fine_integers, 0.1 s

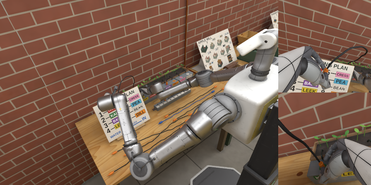R 789 237 90, 15 75 -65, 96 -26 -8, 10, tips 17 33 122, 20 69 124, 7 49 68, -11 47 60. L 602 438 327, 19 -73 -66, -95 -30 6, 2, tips 18 -38 121, 19 -63 124, 7 -49 67, -11 -47 60. Base. Camera -227 740 1003, 70 -38 -60, -55 -83 -12
78854,23673,8964,-19562,-14350,-8308,971,1686,3305,12151,1950,6876,12357,712,4917,6784,-1117,4703,5951,60197,43801,32706,20027,-14271,8557,196,1770,-3792,12099,1877,-6336,12401,696,-4880,6726,-1114,-4667,6039,0,0,0

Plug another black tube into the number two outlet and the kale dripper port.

78411,22261,10069,-19544,-14347,-8303,1055,1685,3201,12149,1853,6975,12357,713,4703,7624,-1115,4430,6740,59927,41482,31429,20248,-14272,8065,0,1949,-4807,11778,2003,-5571,12086,699,-4808,6750,-1113,-4664,6047,17,-4,-2
